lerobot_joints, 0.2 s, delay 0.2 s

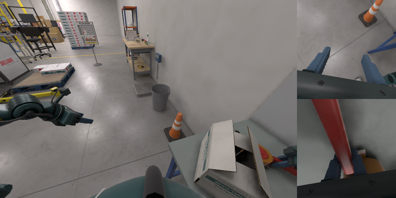R joints 21 77 -46 51 111 -62 -86, 344 -650 31, 16 18 -97, -73 69 1, 22. L joints 57 90 -65 126 -102 49 11, 428 329 233, 51 -25 -82, -46 -89 -2, 67. Torso joints 447. Base. Camera 116 3 607, 79 3 -62, 4 -100 0
{"right_j1.pos": 20.7, "right_j2.pos": 76.5, "right_j3.pos": -45.5, "right_j4.pos": 51.5, "right_j5.pos": 110.8, "right_j6.pos": -61.8, "right_j7.pos": -85.9, "right_grip.pos": 20, "left_j1.pos": 56.6, "left_j2.pos": 90.3, "left_j3.pos": -64.7, "left_j4.pos": 125.8, "left_j5.pos": -101.9, "left_j6.pos": 49.4, "left_j7.pos": 11.1, "left_grip.pos": 61, "t1.pos": 447.0, "forward.pos": 0.0, "left.pos": 0.0, "turn_left.pos": 0.0}

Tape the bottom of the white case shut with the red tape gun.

{"right_j1.pos": 20.8, "right_j2.pos": 90.2, "right_j3.pos": -42.0, "right_j4.pos": 64.0, "right_j5.pos": 114.9, "right_j6.pos": -68.1, "right_j7.pos": -79.4, "right_grip.pos": 0, "left_j1.pos": 57.8, "left_j2.pos": 83.6, "left_j3.pos": -63.0, "left_j4.pos": 129.6, "left_j5.pos": -105.0, "left_j6.pos": 56.6, "left_j7.pos": 3.5, "left_grip.pos": 96, "t1.pos": 447.3, "forward.pos": 0.1, "left.pos": 0.1, "turn_left.pos": 0.0}
